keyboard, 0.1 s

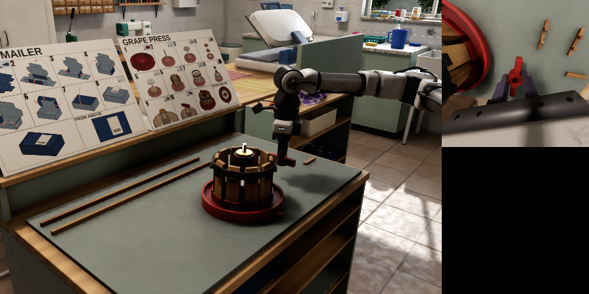R 179 449 1032, 0 100 0, 30 0 96, 27. Base. Camera 1412, 1 37 93, 100 -2 0

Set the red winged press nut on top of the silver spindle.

> a11 r20 s12 e1 x27
